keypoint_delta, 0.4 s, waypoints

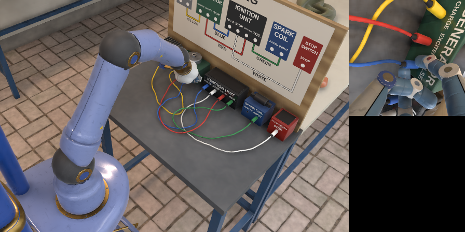R 110 874 1015, 25 81 54, 67 -54 51, 23, tips 0 28 100, 14 14 150, -10 1 146. Base. Camera 910, 4 73 68, 100 -5 0

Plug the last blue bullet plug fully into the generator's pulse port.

R493501495504497501498502497t500500501i498506499m509504498 B500500500
